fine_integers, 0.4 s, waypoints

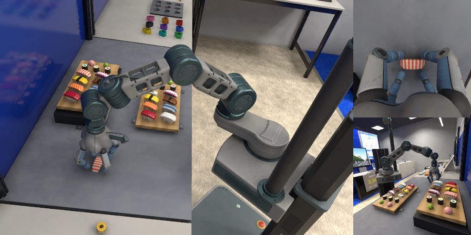R 449 470 825, 0 0 -100, 17 99 0, 62, tips 0 -40 157, 40 0 157, 0 40 157, -40 0 158. Base. Camera -125 830 1660, 44 -60 -67, -72 -68 13
44932,47001,82467,-2677,-31274,20,6159,0,-4043,15742,4012,0,15733,0,4015,15739,-4029,0,15775,0,0,0

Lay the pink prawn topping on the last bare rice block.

44944,47034,81839,-2677,-31282,-5,6082,0,-3808,15740,3791,0,15730,0,3796,15736,-3759,0,15772,2,1,-1
